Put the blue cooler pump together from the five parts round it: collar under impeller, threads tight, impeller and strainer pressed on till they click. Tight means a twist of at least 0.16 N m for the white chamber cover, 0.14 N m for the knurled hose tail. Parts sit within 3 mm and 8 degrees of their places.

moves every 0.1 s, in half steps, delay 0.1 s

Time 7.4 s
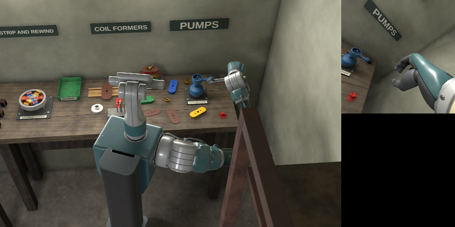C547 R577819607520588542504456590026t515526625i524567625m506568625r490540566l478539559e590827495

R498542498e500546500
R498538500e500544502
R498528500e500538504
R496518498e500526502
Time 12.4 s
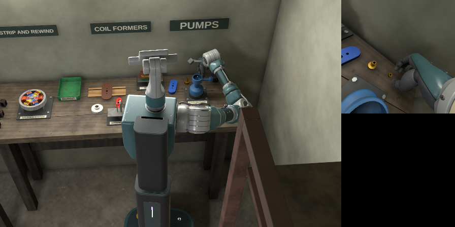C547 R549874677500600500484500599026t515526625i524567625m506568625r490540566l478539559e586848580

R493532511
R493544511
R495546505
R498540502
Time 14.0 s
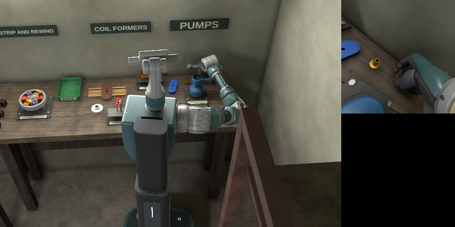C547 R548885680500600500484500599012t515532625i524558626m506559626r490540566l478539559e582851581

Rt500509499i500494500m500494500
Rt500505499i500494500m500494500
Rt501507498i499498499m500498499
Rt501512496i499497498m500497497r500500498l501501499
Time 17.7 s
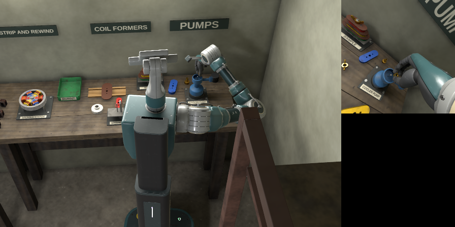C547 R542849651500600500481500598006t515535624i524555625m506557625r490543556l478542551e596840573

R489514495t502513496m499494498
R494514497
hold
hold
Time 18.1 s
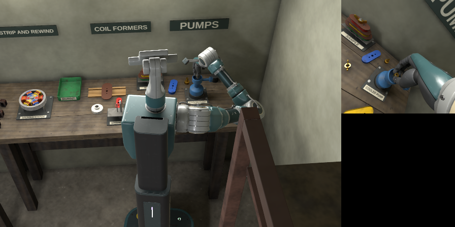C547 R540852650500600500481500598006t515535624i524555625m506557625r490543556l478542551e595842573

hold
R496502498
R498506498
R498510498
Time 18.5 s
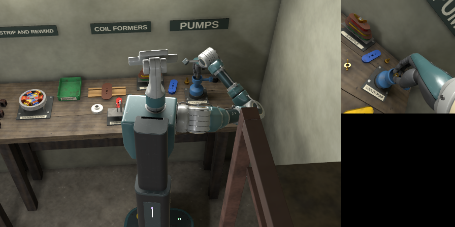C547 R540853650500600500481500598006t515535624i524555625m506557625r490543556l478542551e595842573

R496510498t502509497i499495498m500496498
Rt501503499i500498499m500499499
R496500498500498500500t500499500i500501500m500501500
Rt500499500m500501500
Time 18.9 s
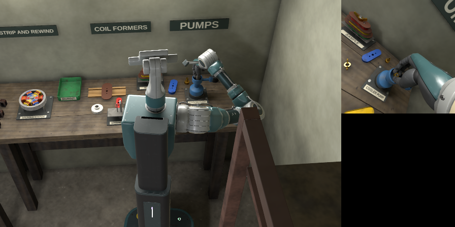C547 R540854650500600500481500598007t515534624i525556625m506557625r490543556l478542551e595843572

R498500498500498500500t500498500i500502500m500502500
R498500498500498500500t500497500i500503500m500503500
R499498496500496500500t500496500i500504500m500504500
R508486487t500495500i500503500m500505501
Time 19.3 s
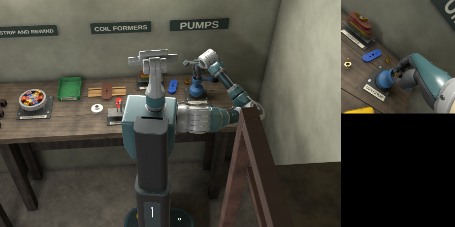C547 R540854650500600500479500598009t515534624i524558625m506559625r490543556l478542551e596843572

R519476474500500498500t500493501i500503500m500505501
R541484449500508498500t500490501i500505500m500505500r500500503l500499504
R560504427500518500500t500495501i499503500m500502500r500499504l500499503
R573526415498526500500t501500500m501501500r500498507l501498506
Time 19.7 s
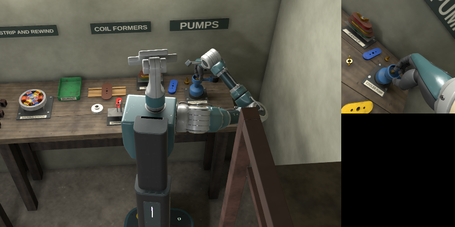C547 R545851644500600501482499598029t515527625i528577627m506565625r490542558l478541553e602840562

R580542409496530499500t500502500i494479497r500499504l501499503
R584550412496536498500t500502500i492476497r500501503l500500503
R592562411495540495500i483461499r500500502l500500502e551390370
R598572412493538493500t500501500i471441502e539342390
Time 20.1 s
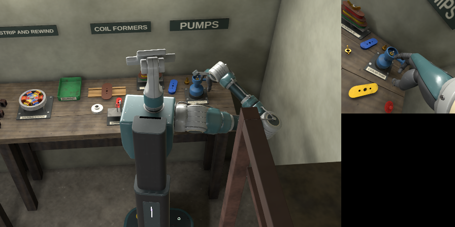C547 R556857628498600504500496600044t515528625i548610619m507565625r490542563l478540557e614825535

R572564427496528498500i491472496r500500502e519324430
R538548452496518498500i500499501r500500502l501500501e501374472
R515536474i502509503
R506524487r500499501
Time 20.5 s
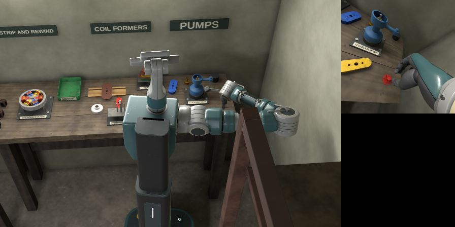C547 R572869614500600501518499598017t515529625i522557623m507565625r490541565l478539559e617800525

Ri501504501
hold
hold
R496514501
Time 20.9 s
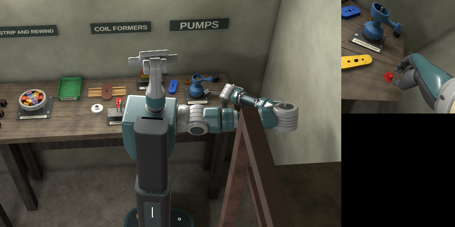C547 R573873613500600500518500598021t515529625i523565626m507565625r490540566l479539559e616797526

R495530505
R495540505
R498540504
R498532500
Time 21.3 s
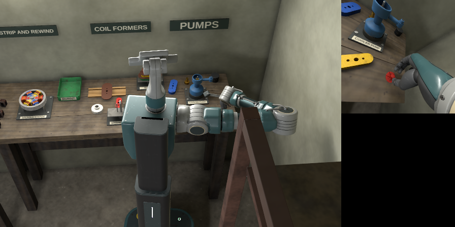C547 R572879614500600500518500598021t515529625i523565626m507565625r490540566l479539559e617806527

R496522498
R496512498
hold
hold
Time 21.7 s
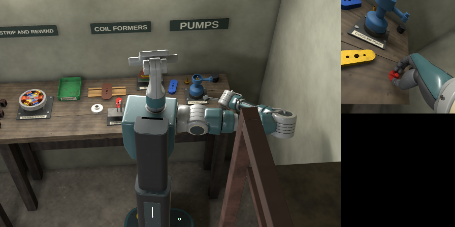C547 R572883614500600500518500598021t515529625i523565626m507565625r490540566l479539559e616809527

Rt500504500i500497500m500497500
Rt500506500i500494500m500495500
Rt500506500
Rt500506500i500494500m500495500
Rt500500499i500499499m500495500
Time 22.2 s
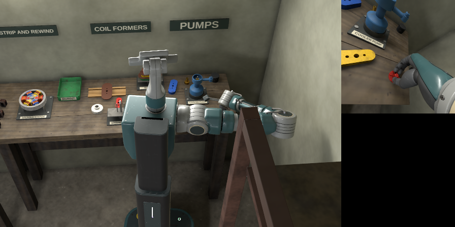C547 R572883614500600500518500598012t515533625i524561626m507560625r490540566l479539559e616809527

Ri500499499m500495500
Rm500495500
Rm500495500
Rt500502500m500499500
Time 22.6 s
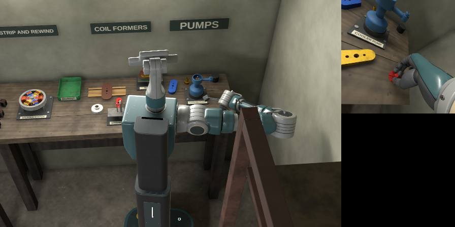C547 R572883614500600500518500598010t515532624i524560625m507555626r490540566l479539559e616809527

Rt500507499i499498500m499499499r500500499l500500499
Rt500506499r500500497l500500498
Rt500506499i500497500m500498499
Ri500497499m500496498r500500497l501500498
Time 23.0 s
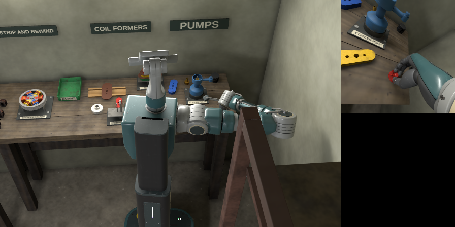C547 R572883614500600500518500598007t515535624i523559626m506555626r490540564l478540558e616809527

Rt500504499r500500497l501501498
Rt500505498l501501498
R496496500t500506498i500497499m500495498r500501497l500500498
R494480503l500500498
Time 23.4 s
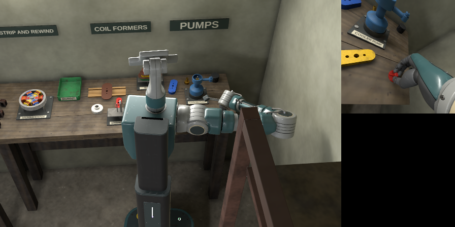C547 R572883614500600500518500598007t515534624i523558625m506554625r490540561l479540556e616809527

R489460511
R477438525500494500500
R465424540500488500500
R457420553500484500500
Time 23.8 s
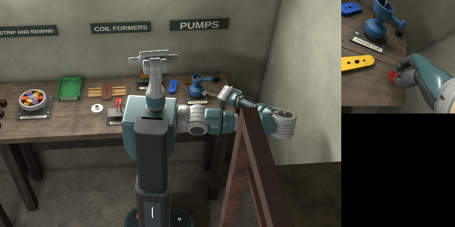C547 R569874617500600500516500599006t515535624i524558625m507554625r490541559l478540554e616816529

R450420560500480500500
R445422566500474500500
R441424567500472500500
R441430567500474500500
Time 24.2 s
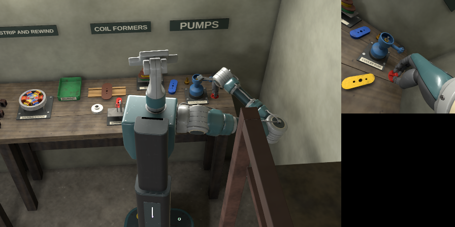C547 R559857630500600500500500600006t515535624i524558625m507554625r490541559l478540554e609835549

R439434569500476498500
R441446569502478498500
R443460565502484500500
R458488549502492500500
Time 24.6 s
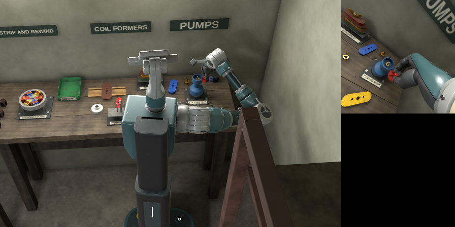C547 R549846643501600500485501599006t515535624i524558625m507554625r490541559l478540554e601838567

R472510531502496500500
R486514512
R496506501
hold
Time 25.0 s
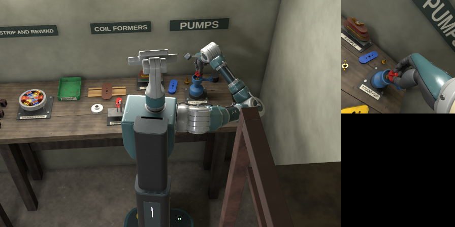C547 R542846651500600500480500598006t515535624i524558625m507554625r490541559l478540554e595839575

hold
R491506495
R485514492
R487518492
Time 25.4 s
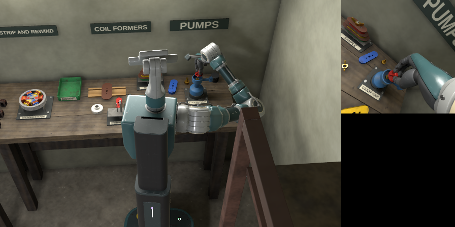C547 R542847651500600500480500598006t515535624i524558625m507554625r490541559l478540554e595840574

R493514495
R496512498
R498510498
R498510498498500500500r500501499l500501499
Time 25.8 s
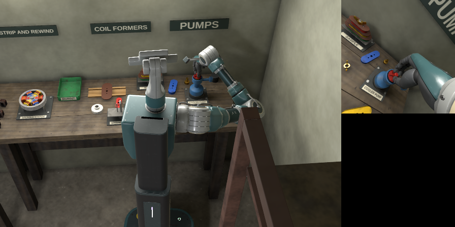C547 R541850650500600501481499598006t515535624i524558625m507554625r490541559l478540554e595841574

Rt501507498i499497499r500501498
Rm499496498
Rt500506498
Rt500505499
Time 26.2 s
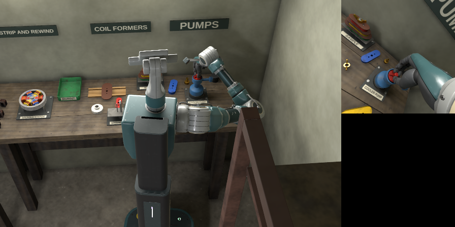C547 R541851650500600500481500598006t515535624i524558625m507554626r490542558l478541553e595842573

R498506498
R498514498r500500501
R498520498
R496524498
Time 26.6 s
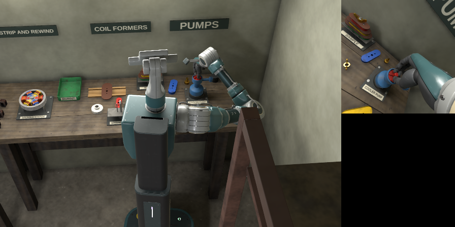C547 R541853650500600500481500598006t515535624i523558625m506554625r490542558l478541553e595842572

R498530498
R498538498t501508498r500500499
R499546496i500497499m500496499
R499550496i500498500m500497500
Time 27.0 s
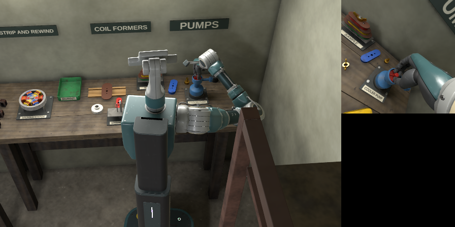C547 R541854651500600502481498598006t513533624i523556624m506553624r490542558l478541553e595843571

R499552496
hold
hold
R496536498
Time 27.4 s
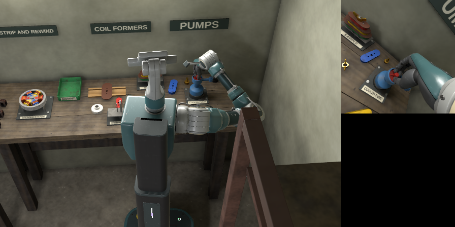C547 R541855651500600503481497598006t514534624i523557625m507553624r490542558l478541553e595844571

R496520498
R497506496
R497494496
R497492496
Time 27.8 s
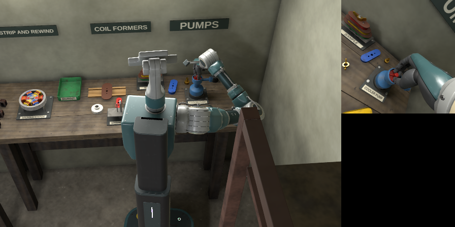C547 R541854651500600500481500598006t514534624i523557625m507553625r490542558l478541553e595843573

Rm499496498
Rt501506498i500498499
Rt501507498
Rt500505498m500496498
R497500496t500502500i500499500m500499500
R496502498500498500500t500499500i500500501m500501500
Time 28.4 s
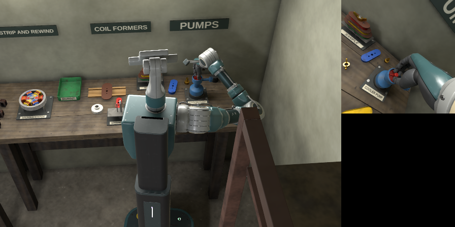C547 R541854651500600500481500598007t514534624i523558625m506554625r490542558l478541553e595843572

Rt500499500i500501500
R496502498500496500500t500498500i500502500m500502500
Rt500497500i500503500m500503500
R496500498t501495500i500506500m500507500r500500501l500500501
